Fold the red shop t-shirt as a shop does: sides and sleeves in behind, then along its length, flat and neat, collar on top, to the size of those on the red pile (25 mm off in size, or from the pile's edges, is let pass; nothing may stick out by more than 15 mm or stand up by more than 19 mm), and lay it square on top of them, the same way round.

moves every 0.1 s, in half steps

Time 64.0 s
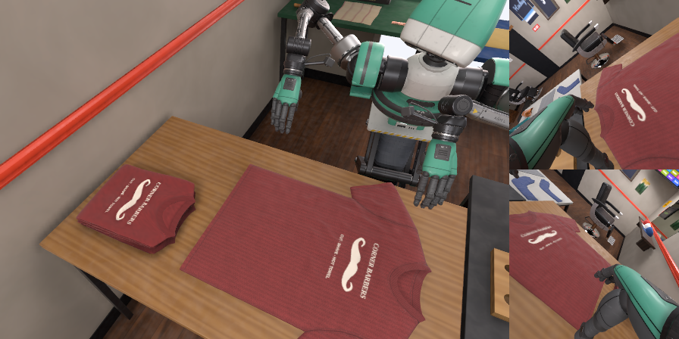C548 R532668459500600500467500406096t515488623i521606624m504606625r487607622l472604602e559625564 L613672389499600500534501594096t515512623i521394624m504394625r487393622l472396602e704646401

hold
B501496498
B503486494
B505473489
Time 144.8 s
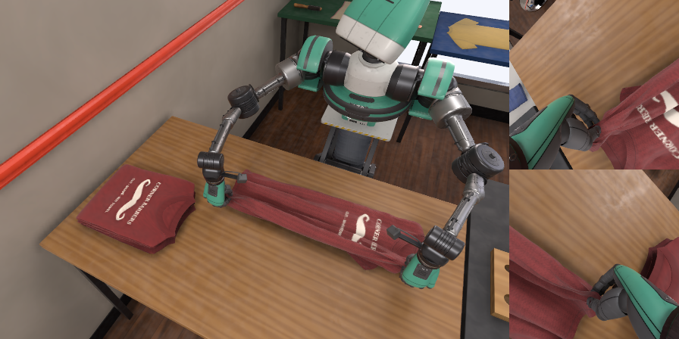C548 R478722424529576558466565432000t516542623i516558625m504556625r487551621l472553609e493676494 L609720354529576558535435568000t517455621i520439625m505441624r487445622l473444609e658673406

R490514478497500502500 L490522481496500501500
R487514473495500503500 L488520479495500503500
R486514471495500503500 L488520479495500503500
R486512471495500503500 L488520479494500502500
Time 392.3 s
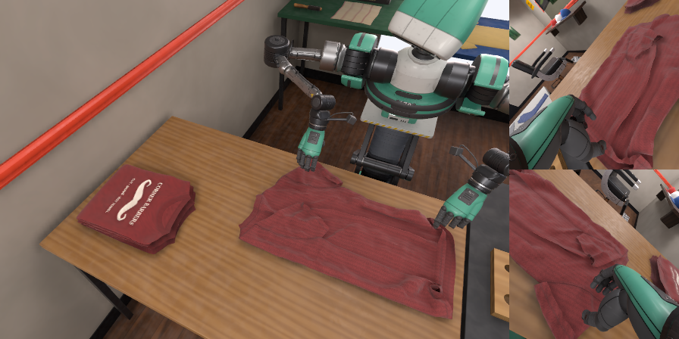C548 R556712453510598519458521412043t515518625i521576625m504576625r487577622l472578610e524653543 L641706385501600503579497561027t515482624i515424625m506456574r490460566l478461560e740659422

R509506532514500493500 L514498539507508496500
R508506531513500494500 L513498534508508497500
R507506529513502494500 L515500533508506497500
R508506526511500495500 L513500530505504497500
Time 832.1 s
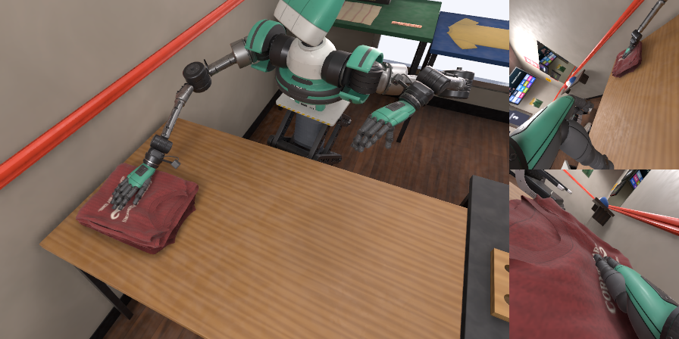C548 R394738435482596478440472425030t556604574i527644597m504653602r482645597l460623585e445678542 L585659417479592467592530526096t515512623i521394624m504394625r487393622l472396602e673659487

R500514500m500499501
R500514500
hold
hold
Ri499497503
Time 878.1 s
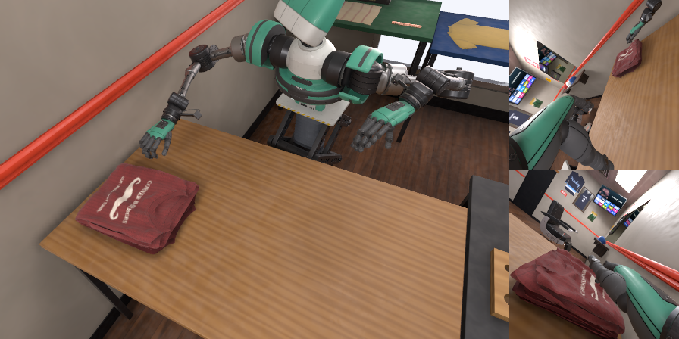C548 R414708459480587454464450421000t564596580i523581605m504584611r486578606l468569591e445681586 L585659417479592467592530526096t515512623i521394624m504394625r487393622l472396602e673659487

R477482448504504499500
R476482446503504498500
R475484444503504498500
R474488443
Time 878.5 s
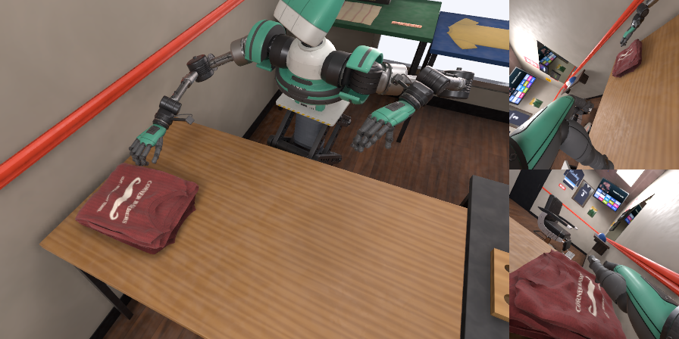C548 R409704448480588457461453421000t564596580i523581605m504584611r486578606l468569591e444685572 L585659417479592467592530526096t515512623i521394624m504394625r487393622l472396602e673659487

R476490442503502501500
R475492444503502501500
R475494444502502499500
R475496447502502499500
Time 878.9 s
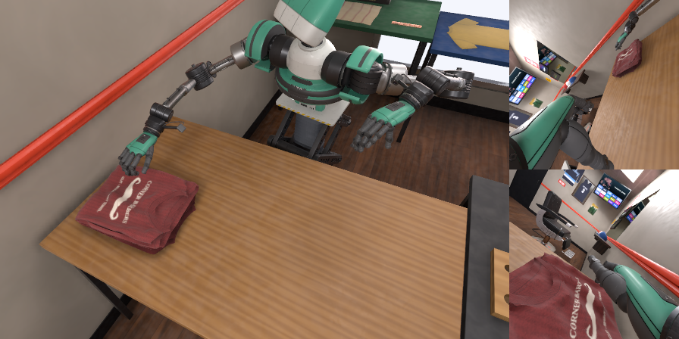C548 R404703436480589459460455420000t564596580i523581605m504584611r486578606l468569591e444686557 L585659417479592467592530526096t515512623i521394624m504394625r487393622l472396602e673659487

R477496451502502499500
R479498454502500499500
R483498461
R489498476
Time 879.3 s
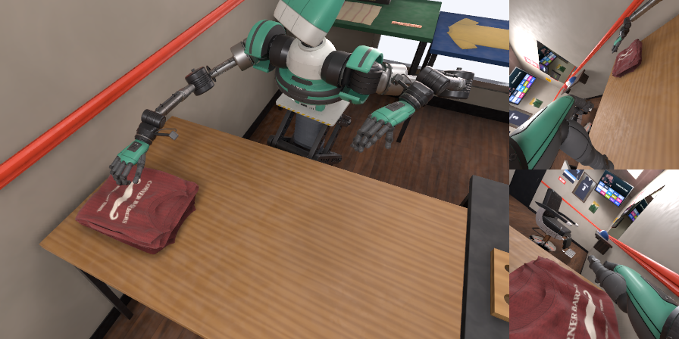C548 R400702427481590461460456420000t564596580i523581605m504584611r486578606l468569591e446684545 L585659417479592467592530526096t515512623i521394624m504394625r487393622l472396602e673659487

hold
hold
R501498502
hold
hold
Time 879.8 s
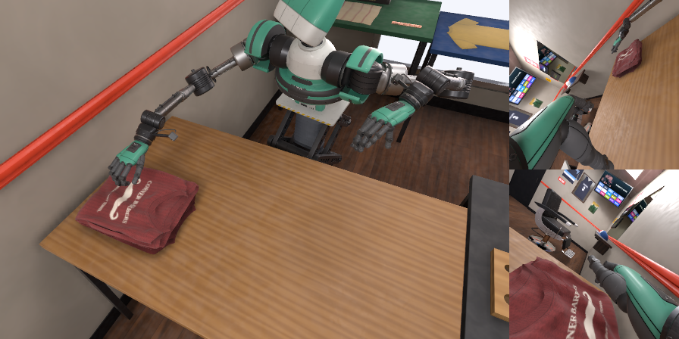C548 R400702426481590460460456420000t564596580i523581605m504584611r486578606l468569591e446684544 L585659417479592467592530526096t515512623i521394624m504394625r487393622l472396602e673659487

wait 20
B500499501
B500496509
B499490521
B498484535
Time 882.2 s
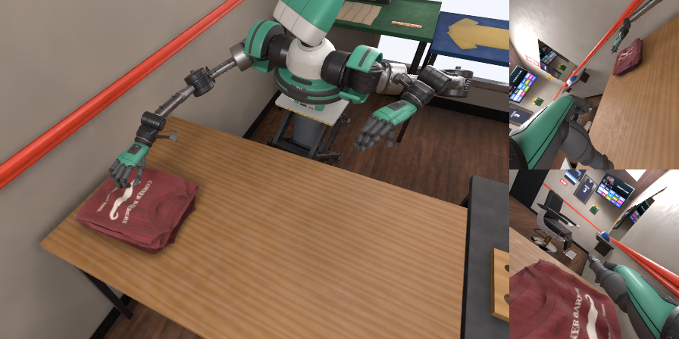C548 R402702423482590460462456419000t564596580i523581605m504584611r486578606l468569591e445684541 L588659418480592466591530528096t515512623i521394624m504394625r487393622l472396602e673659491

B498478547
B498474558
B498470567
B498467573
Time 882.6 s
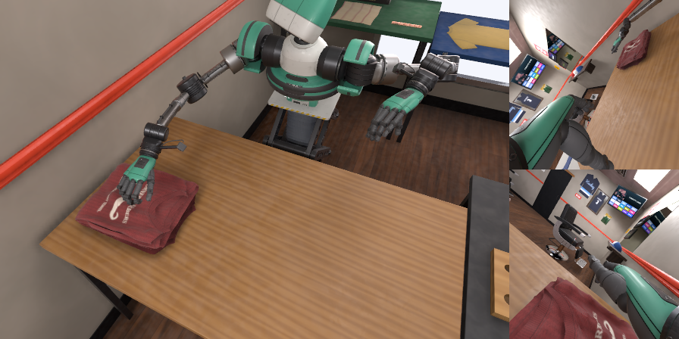C548 R415702405488590457475456414000t564596580i523581605m504584611r486578606l468569591e439684529 L599659431486592463585530543096t515512623i521394624m504394625r487393622l472396602e672659516

B498465577
B498464578
B498465577
B498467573
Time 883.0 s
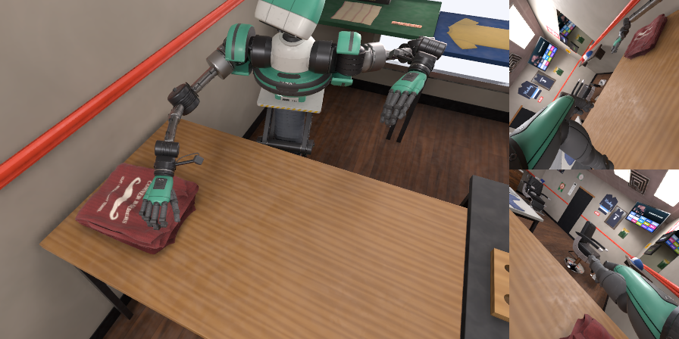C548 R438702384498590456495456410000t564596580i523581605m504584611r486578606l468569591e433684510 L611659450494592461574530561096t515512623i521394624m504394625r487393622l472396602e663659549

B498470567
B498474558
B498479547
B498484535
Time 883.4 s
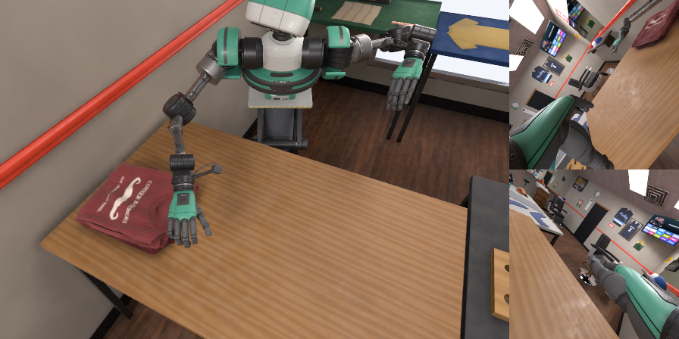C548 R458702372506590456511456411000t564596580i523581605m504584611r486578606l468569591e432684495 L618659467501592460562530572096t515512623i521394624m504394625r487393622l472396602e652659574

B499490522
B500496510
hold
hold
